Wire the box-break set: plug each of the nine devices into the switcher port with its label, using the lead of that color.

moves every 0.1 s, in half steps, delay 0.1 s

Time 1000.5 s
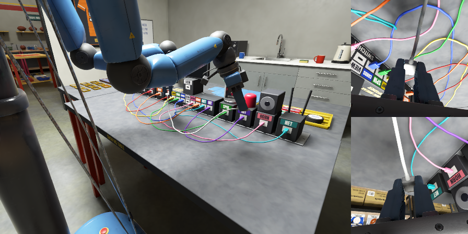C523 R558556403543590494514500599019e474516354 L490563475496591540400499493019e414513431

R466490584500462500500 L531502532500536500500
R461492581500464500500 L528506528500534500500
R459496577500464500500 L526508526500534500500
R457498575502462500500 L526508522500534500500
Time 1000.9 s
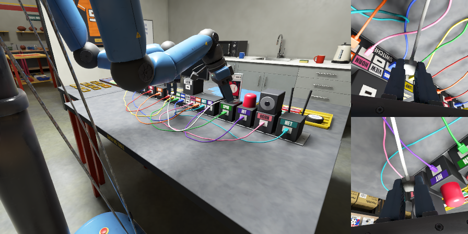C523 R551554422543590506485501599019e475516358 L497564482507592539402499519019e416513433

R454500574502462502500 L525510521500534500500
R452500572500462502500 L523512519498536498500
R450502570500464500500 L523512517498536498500
R450502570500464500500 L523512517500534500500
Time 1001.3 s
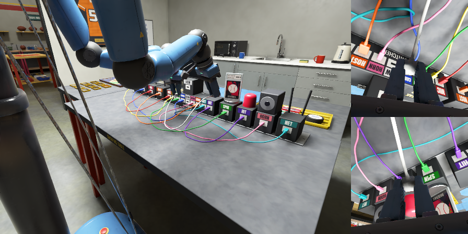C523 R539554440538590519454501589019e475515362 L503567487519592535412500548019e418512436

R452500570502464500500 L523512517500534500500
R453502568502466502500 L521514517500532500500
R464506556500472502500 L518522515500526500500
R478510544500478500500 L516530514500520500500
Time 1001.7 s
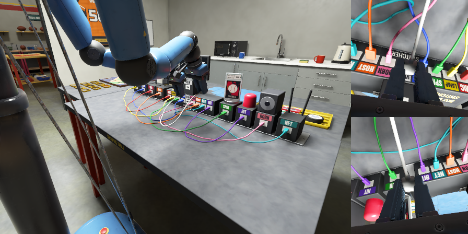C523 R530555453533590528435500576019e475515365 L507570491526592530425500566019e420511438

R492516529500488500500 L516538512
R503518518 L512542510500504500500
R507516509500498500500 L507538507
R507512505 L505528505
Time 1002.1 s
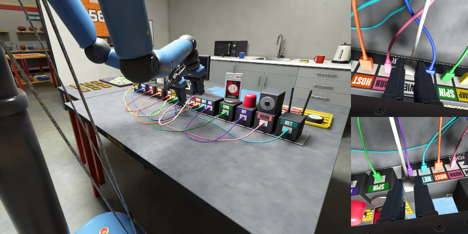C523 R529558459530590530430500571019e477514370 L510579493528592528430500571019e423509441

L503514504
R500500500
hold
hold
hold
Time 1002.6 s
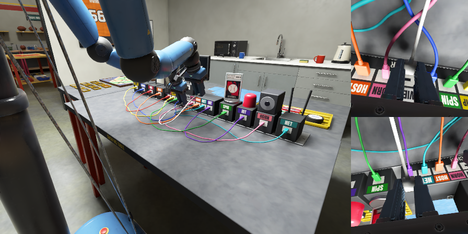C523 R529559460530590530429500571019e477513370 L511581494528592528430500571019e425508442

L502500502
L505498505
L507498507
L507498507500498500500
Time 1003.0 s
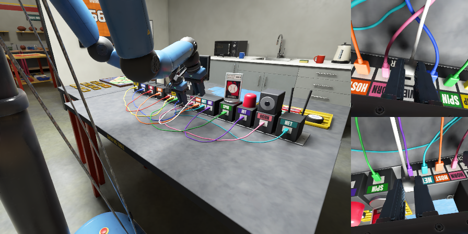C523 R529559460530590530429500571019e477513370 L512581495528592528430500571019e426508443

L507498507
L507498507
L507500507
L510498511500500498500
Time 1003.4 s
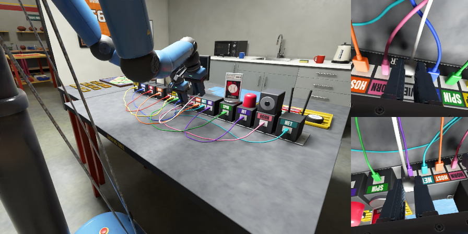C523 R529559460531590530429500571019e477513370 L513581496527592528429500571019e428506444

L512498512
L515498516
L519498519
L522500523
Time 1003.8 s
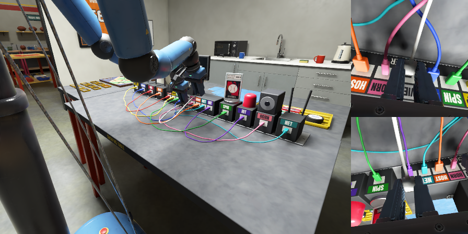C523 R529559459531590530429500571019e477513370 L513581496527593526429500571019e429505445

L524500525
L528500528
L531500532
L505506507500500500500
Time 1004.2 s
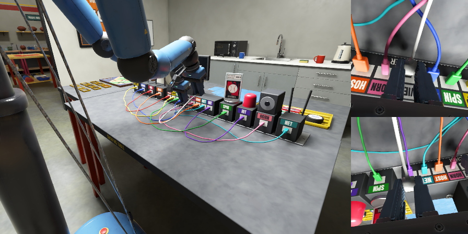C523 R528559459531590531429500571019e477513370 L513581496525593525429500571019e432504447

L505506505
hold
hold
hold
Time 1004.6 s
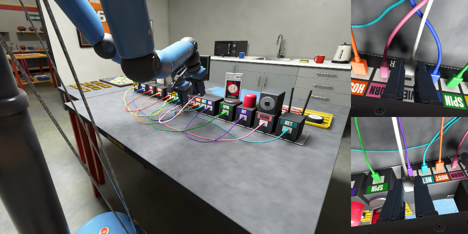C523 R529559460530590530429500571019e477513370 L513583496524594524429500571019e431505446

hold
hold
hold
L502496502503500495500
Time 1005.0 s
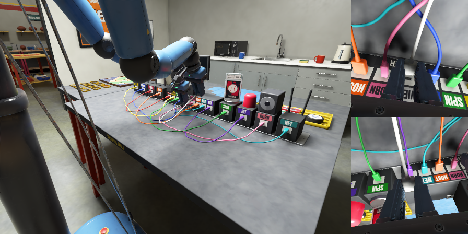C523 R529559460531590530429500571019e477513370 L513582496525594525429500571019e431505446

L497494496505500493500
L495492495507500493500
L493494495507500493500
hold
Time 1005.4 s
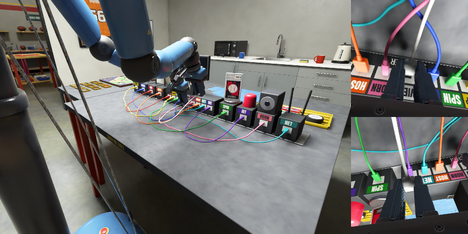C523 R529560460530590530429500571019e477513370 L512581495529592528429500571019e427507444

L500498498
hold
L500500500500500500500
hold
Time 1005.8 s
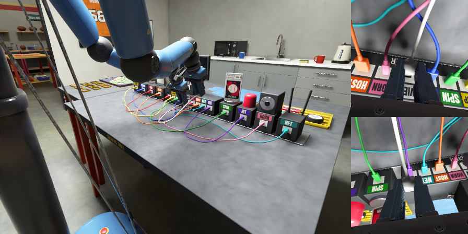C523 R529559460531590530429500571019e477513370 L512581495530591529429500571019e426508443

L500502502
L502502502
L505502503500500502500
L507500507
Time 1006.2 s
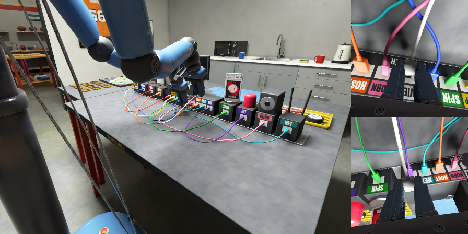C523 R529559460531590530429500571019e477513370 L512581496530591529429500571019e426508443

L507498509
L510498511
L512500512
L515502516
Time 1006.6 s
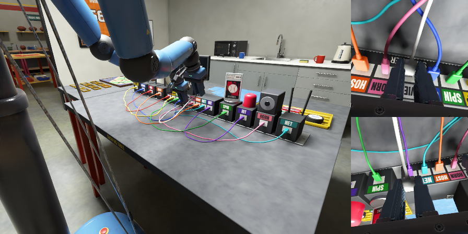C523 R529559459531590530429500571019e477513370 L513581496529591529429500571019e428506444

L515502516
L517502518
L516502516
L519502519
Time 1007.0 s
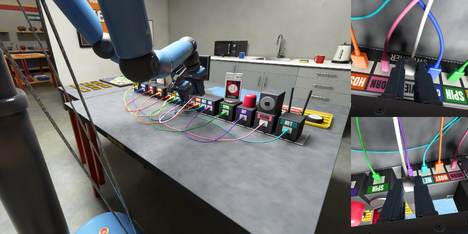C523 R529559459531590530429500571019e477513370 L514581498528592528429500571019e430505446

L522502523
L526504526
L529504530
L505506505500500500500
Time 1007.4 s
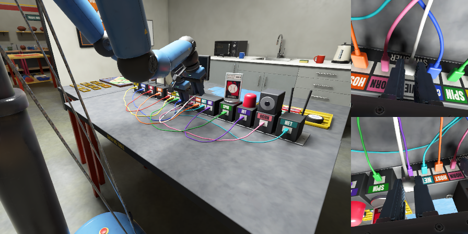C523 R528559459531590531429500571019e477513370 L514581498526593527429499571019e432503447

L505506505
hold
hold
hold
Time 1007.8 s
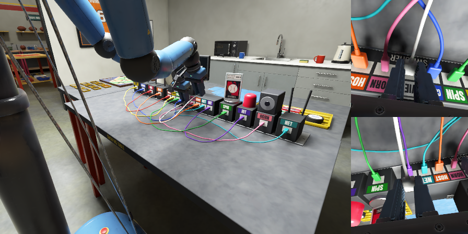C523 R529559460531590530429500571019e477513370 L514581498526593527429499571019e431504446

hold
hold
L503504504500500500500
hold
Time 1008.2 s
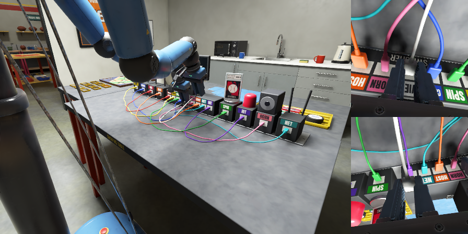C523 R529559459531590530429500571019e477513370 L514581498526593527429499571019e431504446

hold
hold
L503504504500500500511
hold
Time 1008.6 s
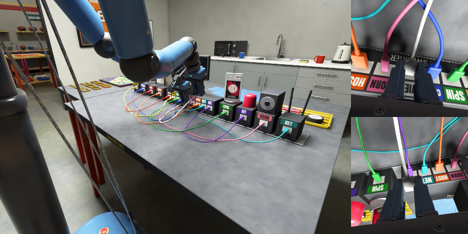C523 R529559459531590530429500571019e477513370 L514581498526593527429499571019e431504446

hold
hold
L500496500
R496500501 L498486498
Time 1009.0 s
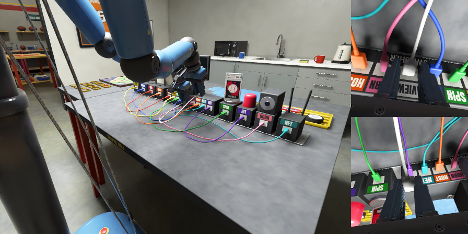C523 R529560460530590530429500571019e477513370 L515582498526593527429499571030e431504446

R491498509 L490472498
R478498528 L470460500
R463496548 L451458507
R445496567 L433474522
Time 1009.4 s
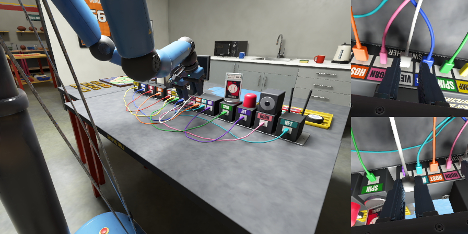C523 R526559464530590530429500571019e477513372 L510575498526592527429499571030e427507444

R437494580 L422492534
R433494583 L419500538
R439494578 L422500536
R457498565 L432500532
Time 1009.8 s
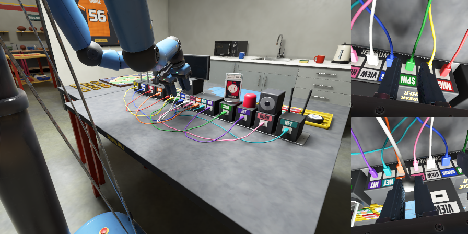C523 R512558481531590530429501571019e476509384 L494573505526593527429499571030e415512442

R477500550 L441500527
R498504539 L449500522
R512508528 L459498520
R517508520 L466500515500500500500
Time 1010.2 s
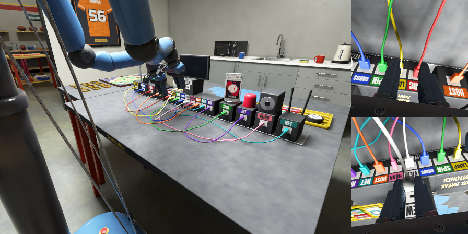C523 R509559492531590530429501571019e475503395 L481573511526593527429499571030e408514440

R514506514 L475500512
R507502507 L487500506
hold
hold
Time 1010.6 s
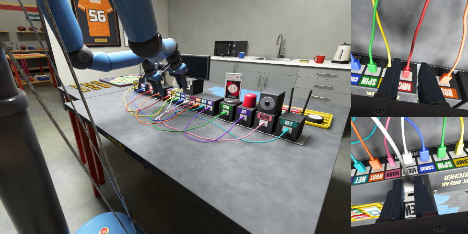C523 R511560495531590530429500571019e477501399 L477572513527592527429499571030e405514440

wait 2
R502500502
R505498505500500502500
R507498507
R509498507
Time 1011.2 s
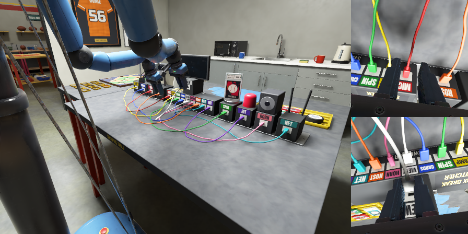C523 R512560495530590530429500571019e477500399 L477573513527592527429499571030e405514440

R509498507
R507498507
R509500509
R512500510
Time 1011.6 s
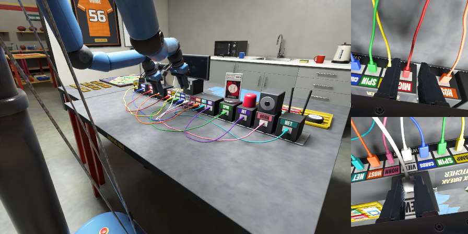C523 R513560496529591530429500571019e479498402 L476572513527592527429499571030e405514440

R514500512
R516500516
R516500516
R519502519502500498500
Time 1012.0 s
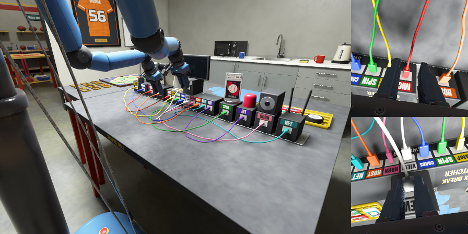C523 R514560497529591529429500571019e479497403 L476572513527592527429499571030e405514440

R519502517
R521500519
R524500523
R526500526
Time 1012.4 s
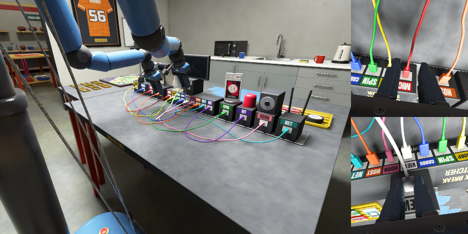C523 R514560498528592528429500570019e480495405 L476572512527592528429499571030e405514440

R531500530
R533500533
R507508507500500500500
hold
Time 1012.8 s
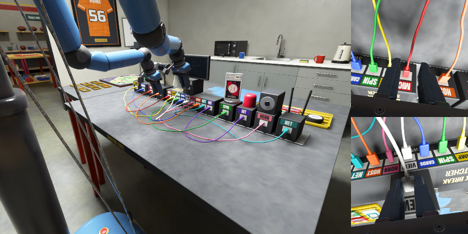C523 R515560498527593526429501570020e481493407 L476572512527592528429499571030e405514440

hold
hold
hold
hold
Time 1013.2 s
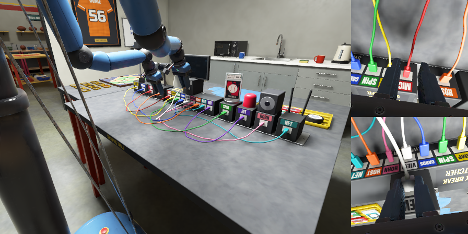C523 R515560498527592527429501570019e480495406 L477572513527592527429499571030e405514440

R503504504 B500500500
hold
hold
hold
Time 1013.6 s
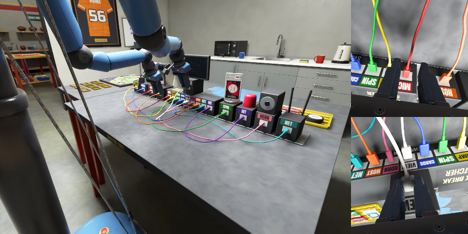C523 R515560498527592527429501570019e480495405 L477572513527592527429499571030e405514440

R503504504500500500514 L500500500500500500540
hold
hold
hold
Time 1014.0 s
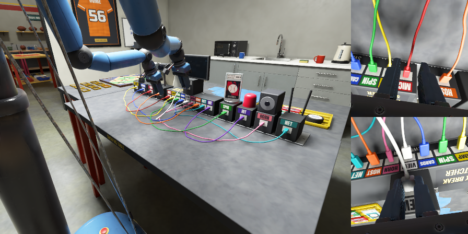C523 R515560498528592527429501571022e480495405 L477572513527592527429499571030e405514440

hold
hold
L501502504
hold
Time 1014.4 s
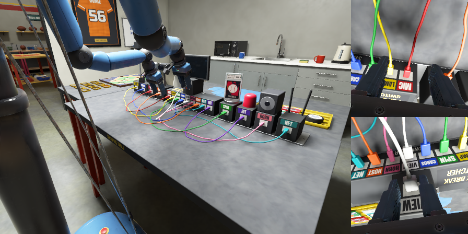C523 R515560497528592526429501571032e480495405 L477572513527592527429499571070e405514440

hold
R499496506 L494500499
R496486503 L483496494
R489466492 L470490486
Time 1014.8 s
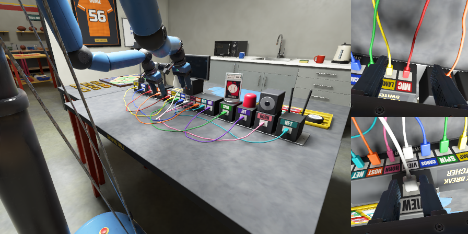C523 R515560498527593526429501571033e480495405 L476572513526592527429499571070e405514440

R478450473 L456482478502500498500
R468464446502500500500 L441476470
R461482425504500497500 L433472468502500498500
R461492413 L431470470502500498500
